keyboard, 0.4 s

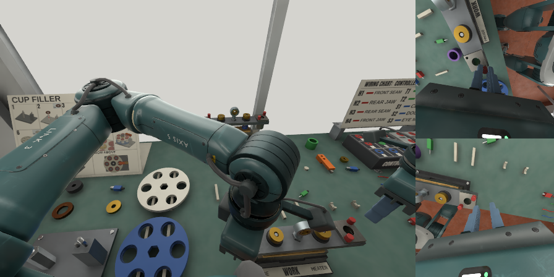R 346 319 178, 0 100 0, 87 0 50, 23. L 63 340 128, 1 100 0, -48 1 -88, 10. Base. Camera 481, 0 60 80, 100 0 0

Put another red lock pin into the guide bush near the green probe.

L> f6 x10
